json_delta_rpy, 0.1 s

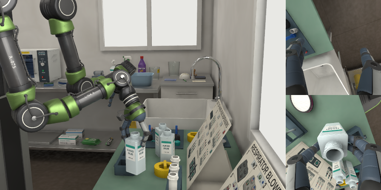R 445 22 180, -1 3 -100, -88 48 2, 53, tips 0 -35 145, 12 35 146, -12 35 146. L 231 626 165, 0 0 -100, -91 43 0, 126, tips 0 75 145, 12 -74 147, -12 -74 147. Base. Camera 667 -1071 592, -17 96 -20, 99 17 -2

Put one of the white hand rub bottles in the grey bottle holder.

{"right": {"position": {"x": -12.8, "y": 24.9, "z": 2.6}, "rotation": {"roll": 0.9, "pitch": 0.5, "yaw": 7.2}, "grip": 0.30}}
